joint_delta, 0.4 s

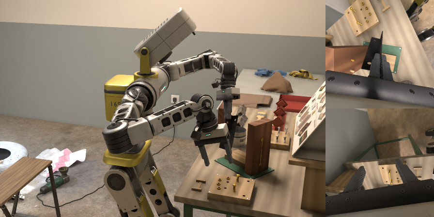R joints 66 85 -50 123 87 -91 -46, 385 -359 1051, 30 0 -95, -95 13 -30, 72. L joints 100 49 -90 120 103 -69 -68, 384 83 1047, 8 -41 -91, -64 68 -36, 3. Torso joints 427. Base. Camera 477 -1584 1667, -21 92 -33, 97 22 0

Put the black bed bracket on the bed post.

R502499502499502496500500 L507457484452448462101497 T498 B500500500
